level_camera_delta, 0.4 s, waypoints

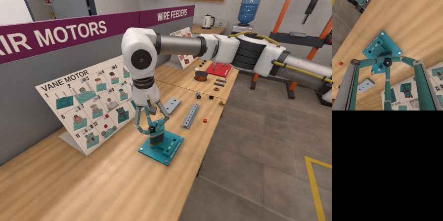R -38 405 418, 8 99 14, -98 5 20, 24, tips 0 -18 199, 17 9 199, -15 9 199. Base. Camera 1377, 2 61 79, 100 -4 0

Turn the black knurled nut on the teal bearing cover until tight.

R500500500510627518485t500504499i493498499m504496499 B500500500
